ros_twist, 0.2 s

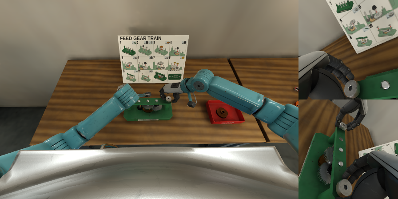R 411 -111 137, -1 -1 -100, 48 88 -2, 38, tips 15 20 124, 24 72 125, 7 73 125. L 410 109 138, 0 0 -100, -89 -46 0, 38, tips 15 -20 124, 24 -73 125, 6 -73 126. Base. Camera 86 -2 697, 50 -1 -87, -1 -100 0

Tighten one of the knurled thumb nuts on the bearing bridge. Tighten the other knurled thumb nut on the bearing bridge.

right_twist: {linear: {x: 0.002, y: 0.000, z: 0.002}, angular: {x: 0.03, y: 0.00, z: 1.82}}
right_gripper: {position: 0.038}
right_thumb: {thumb_x: 0.000, thumb_y: 0.000, thumb_z: 0.000}
right_index: {index_x: 0.000, index_y: 0.000, index_z: 0.000}
right_middle: {middle_x: 0.000, middle_y: 0.000, middle_z: 0.000}
left_twist: {linear: {x: 0.000, y: 0.000, z: 0.000}, angular: {x: 0.00, y: 0.01, z: 0.02}}
left_gripper: {position: 0.037}
left_thumb: {thumb_x: 0.000, thumb_y: 0.000, thumb_z: 0.000}
left_index: {index_x: 0.000, index_y: 0.000, index_z: 0.000}
left_middle: {middle_x: 0.000, middle_y: 0.000, middle_z: 0.000}
cmd_vel: {linear: {x: 0.000, y: 0.000}, angular: {z: 0.00}}
